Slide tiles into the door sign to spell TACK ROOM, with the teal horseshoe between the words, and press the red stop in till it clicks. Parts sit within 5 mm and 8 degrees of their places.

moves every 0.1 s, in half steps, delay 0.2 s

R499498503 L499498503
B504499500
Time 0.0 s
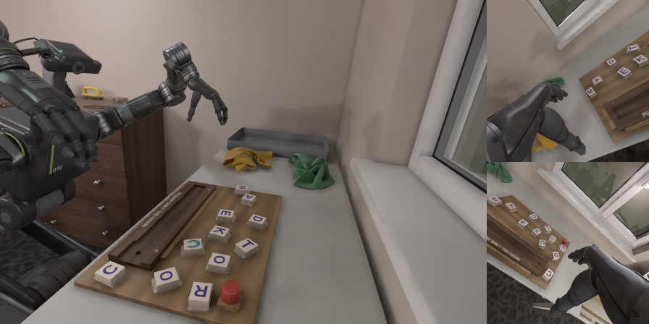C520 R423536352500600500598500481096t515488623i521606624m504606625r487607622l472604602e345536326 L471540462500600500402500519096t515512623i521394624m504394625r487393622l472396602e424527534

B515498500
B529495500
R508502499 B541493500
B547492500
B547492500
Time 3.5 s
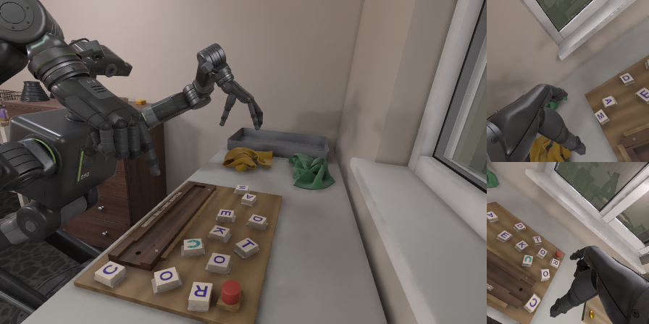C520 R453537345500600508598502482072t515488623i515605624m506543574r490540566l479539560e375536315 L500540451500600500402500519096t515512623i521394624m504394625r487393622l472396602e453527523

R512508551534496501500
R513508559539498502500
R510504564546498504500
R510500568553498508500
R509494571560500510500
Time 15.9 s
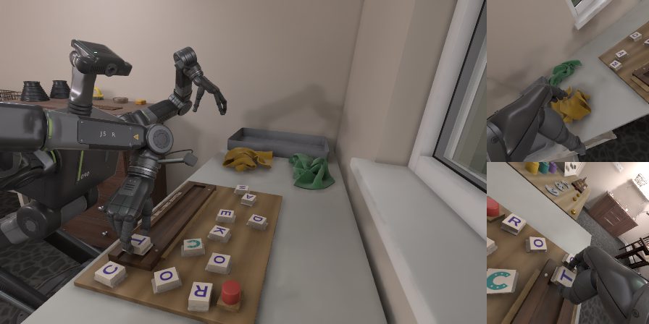C520 R449587358500600500475500403018t515524624i515569625m506545563r490543556l478541551e399521332 L468540508500600500402500519096t515512623i521394624m504394625r487393622l472396602e424542569

R497500499
R497504497500498500500
R497506497500496500500t501519495i503481495
R497510499
R498512501
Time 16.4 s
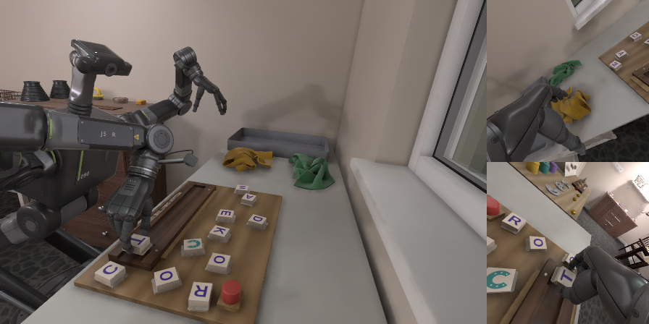C520 R449587358499600500477500403018t515524624i514569625m506545563r490543556l478541551e399522331 L468540508500600500402500519096t515512623i521394624m504394625r487393622l472396602e424542569

R498514501
R499510504t501518496i503482495
R500506513
R504500526
R506500538
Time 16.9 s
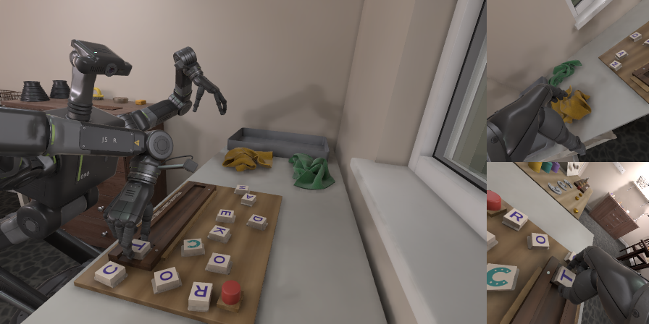C520 R449590359499600500477500403018t515524624i515569625m506545563r490543556l478541551e401522332 L468540508500600500402500519096t515512623i521394624m504394625r487393622l472396602e424542569

R509500546500502500500
R509500546t501517496e533488536
R507500542502502499500
R506500530t501516496
R504500520
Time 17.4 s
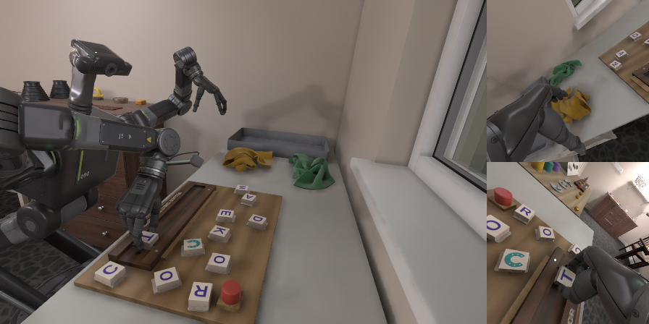C520 R451590369500600499477499403018t515524624i515569625m506545563r490543556l478541551e408520339 L468540508500600500402500519096t515512623i521394624m504394625r487393622l472396602e424542569

R501500508
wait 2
R497498499t501513497i502487497
Rt500504499i500495499
Rt500499500i500501500
R497494499t500499500i500501500
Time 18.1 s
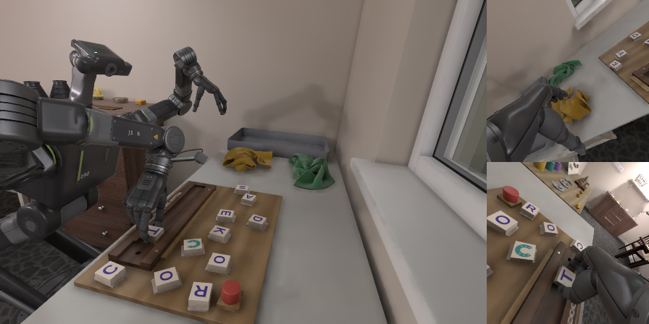C520 R452590372500600500476500403019t515523624i515569625m506545563r490543556l478541551e410520341 L468540508500600500402500519096t515512623i521394624m504394625r487393622l472396602e424542569

R497478499t500498500i500502500
R503462503499498498500t500498500i500502500
R524454522499484498500t500495500i500505500m500500502r500499501l500499501e499462536
R548458545500466500500t500490500i500510500m500499506r500499502l501498503e514460556
R569472564500452500500t500492500m500498507r500498506l501498505e532478559
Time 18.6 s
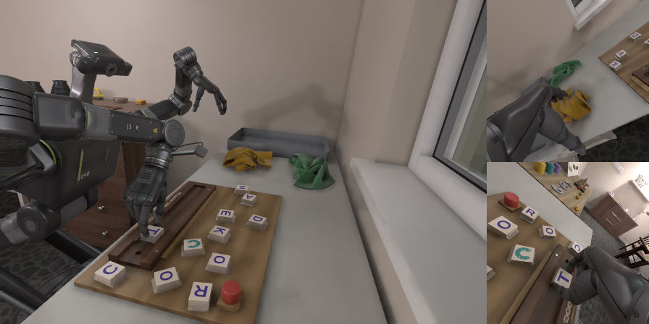C520 R454584374500600500481500402024t515520624i515573625m506545563r490543556l478541551e409516343 L468540508500600500402500519096t515512623i521394624m504394625r487393622l472396602e424542569

R579488573500446500500m500499507r500499504e543498555
R581496574500442500500m500500506
R582500576499438498500r500498503l500500502
R584500576501438497500r500498503
R581498574501440497500r500499503l500500502
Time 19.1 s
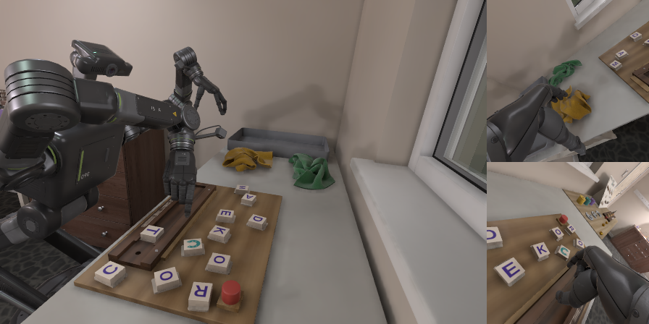C520 R474581393499600500528500404036t515512624i515582625m506543573r490541562l479539556e419514358 L468540509500600500402500519096t515512623i521394624m504394625r487393622l472396602e424542569

R581498574501440497500r500500502l500500502
R582498576501438497500
R584500576501440497500r500501501l500500502
R583500574501440497500r500501501
R577510569501444497500
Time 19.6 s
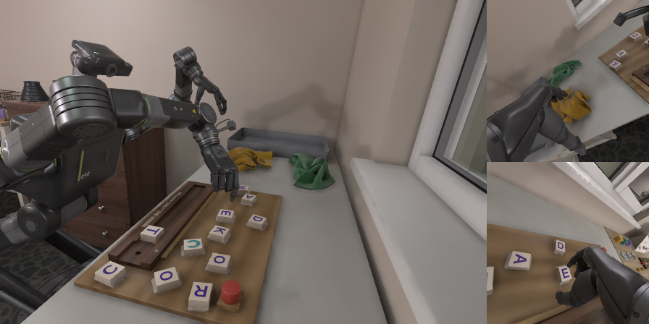C520 R496581413499600500574500433036t515512624i515582625m506543574r490540565l478539559e428521369 L468540509500600500402500519096t515512623i521394624m504394625r487393622l472396602e424542569

R569520562501450497500
R543532541501468497500e521532525
R518534517501486497500
R503522501
hold
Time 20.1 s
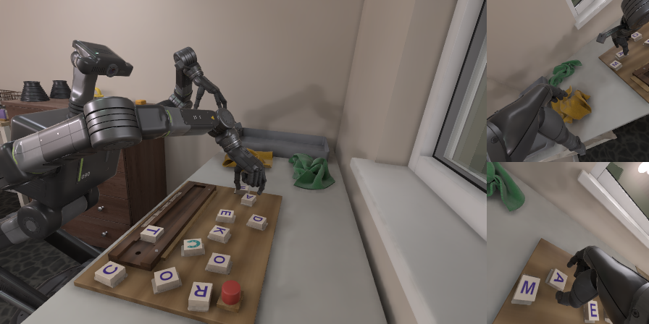C520 R511587426500600499593500462036t515512624i515582625m506543574r490540566l478539560e434529376 L468540509500600500402500519096t515512623i521394624m504394625r487393622l472396602e424542569

R499498496502500499500
hold
hold
R497518499t500506500i500494500
R497534499t500511500i500489500
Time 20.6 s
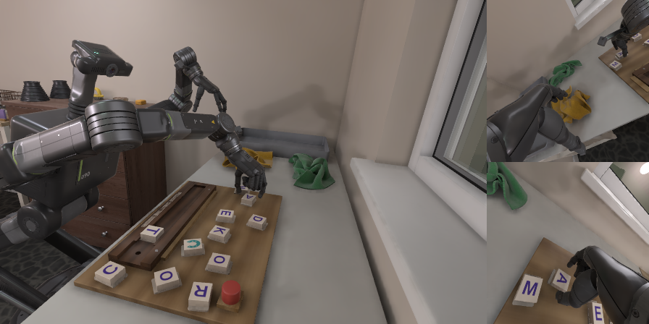C520 R511588426500600500593500463036t515512624i515582625m506543574r490540566l478539560e435530376 L468540508500600500402500519096t515512623i521394624m504394625r487393622l472396602e424542569

R497530499t500512500i500488500
Rt500503500i500499500
Rt501509498i501489498m500500499r500500499l501500499
Rt503525493i504474492m500500497r500500497l501500497
R497496499t504538485i506461483
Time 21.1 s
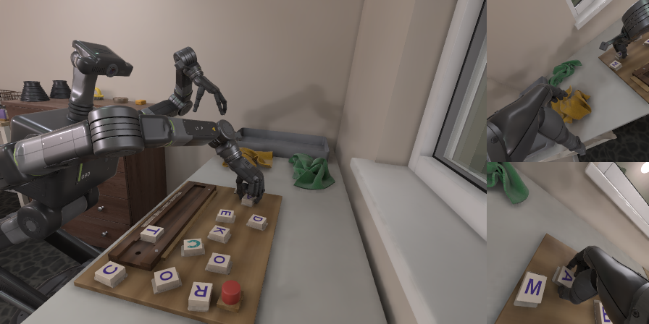C520 R511593426500600500593500463020t515523624i515572625m506543574r490540566l478539560e436532375 L468540509500600500402500519096t515512623i521394624m504394625r487393622l472396602e424542569

R497494499t504538484i506462483m500500497r500500497l501500497
R497480499t504537485i505464484m500500497r500500497l501500497
R496464495500498500500t504534487i504466486m500500497
R484446482500488500500t504530489i504469488m500500497r500500497l500500498e483474474
R468438466500474500500t503526492i503474491m500500497r500500497l500500498e469468443
